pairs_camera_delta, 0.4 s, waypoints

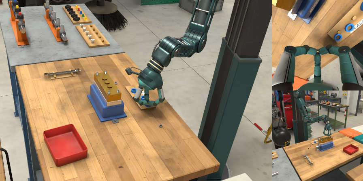R 43 52 1258, -9 83 56, 82 -26 52, 8, tips 0 -12 136, 11 6 136, -10 6 136. Base. Camera 807, 9 -83 -55

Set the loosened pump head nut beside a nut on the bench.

position x=+34 y=+53 z=+34 rotation rx=+0.0 ry=+0.1 rz=-0.1 grip=-8 thumb thumb_x=+0 thumb_y=+7 thumb_z=-5 index index_x=-8 index_y=-7 index_z=-7 middle middle_x=+7 middle_y=-5 middle_z=-5 | base forward=+0 left=+0 turn_left=+0.0
